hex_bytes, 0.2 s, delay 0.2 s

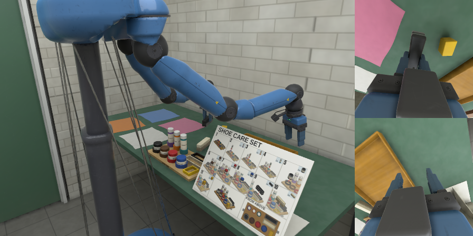R 511 498 1067, 16 98 6, 32 0 -95, 64. L 182 588 1616, 0 100 1, 87 0 -49, 29. Base. Camera 680, -1 33 94, 100 3 0

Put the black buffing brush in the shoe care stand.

80080080080080080050B6968DC7EE7F77FE6CFFFF800800800
